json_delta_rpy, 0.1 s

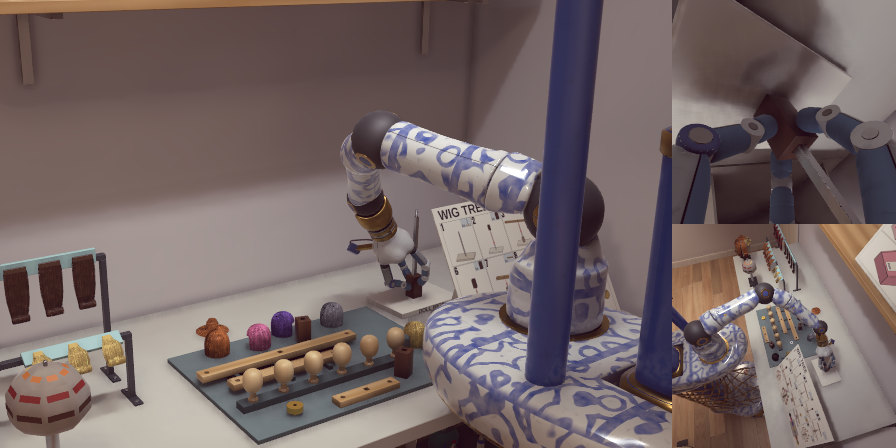R 624 -204 55, 4 -55 -84, 6 -83 55, 22, tips 0 -15 145, 19 8 147, -19 9 147. Base. Camera -736 963 747, 78 -55 -30, -58 -82 1

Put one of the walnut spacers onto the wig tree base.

{"arm": {"grip": 0.17, "thumb": {"thumb_x": 0.0, "thumb_y": -1.9, "thumb_z": 0.1}, "middle": {"middle_x": -1.0, "middle_y": 0.5, "middle_z": 0.1}}}
